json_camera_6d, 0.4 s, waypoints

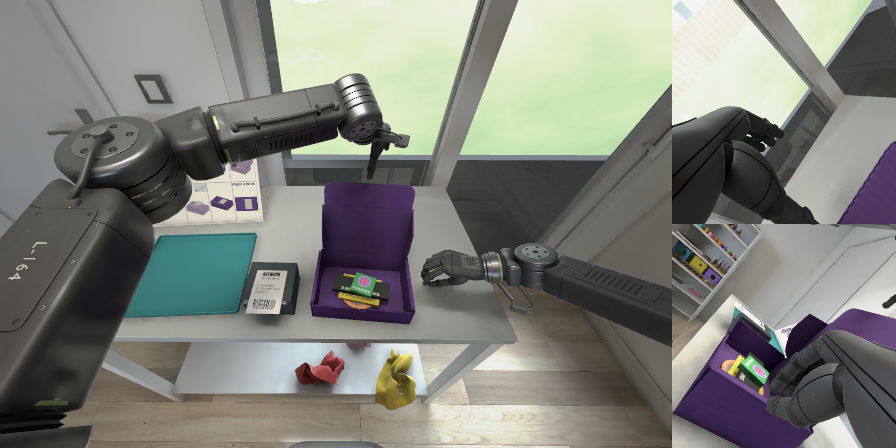R 216 134 585, -50 52 69, -83 -51 -22, 3, tips 13 32 104, 18 47 105, 4 47 105, -11 48 102, -23 50 92. L 93 -142 564, 8 57 82, -41 77 -49, 81, tips 13 10 103, 18 -89 104, 3 -89 106, -11 -90 102, -23 -86 87. Base. Head 0 45. Camera 1416, 0 -70 -71
{"right": {"position": [0.216, 0.134, 0.585], "rotation": [-0.231, 0.685, -0.691, -0.833, -0.506, -0.224], "gripper": 0.003, "thumb": [0.013, 0.032, 0.104], "index": [0.018, 0.047, 0.105], "middle": [0.004, 0.047, 0.105], "ring": [-0.011, 0.048, 0.102], "little": [-0.023, 0.050, 0.092]}, "left": {"position": [0.093, -0.142, 0.564], "rotation": [0.909, 0.293, -0.297, -0.409, 0.769, -0.491], "gripper": 0.081, "thumb": [0.013, 0.010, 0.103], "index": [0.018, -0.089, 0.104], "middle": [0.003, -0.089, 0.106], "ring": [-0.011, -0.090, 0.102], "little": [-0.023, -0.086, 0.087]}, "base": [0.000, 0.000, 0.000], "head": [-0.001, 0.785]}

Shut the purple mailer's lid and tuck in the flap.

{"right": {"position": [0.192, 0.151, 0.606], "rotation": [-0.188, 0.697, -0.692, -0.817, -0.502, -0.285], "gripper": 0.003, "thumb": [0.013, 0.033, 0.103], "index": [0.018, 0.047, 0.105], "middle": [0.004, 0.047, 0.105], "ring": [-0.011, 0.048, 0.102], "little": [-0.023, 0.050, 0.092]}, "left": {"position": [0.096, -0.122, 0.612], "rotation": [0.910, 0.296, -0.291, -0.410, 0.756, -0.511], "gripper": 0.081, "thumb": [0.013, 0.010, 0.104], "index": [0.018, -0.089, 0.104], "middle": [0.003, -0.090, 0.106], "ring": [-0.011, -0.090, 0.102], "little": [-0.023, -0.088, 0.086]}, "base": [0.000, 0.001, 0.000], "head": [-0.001, 0.784]}
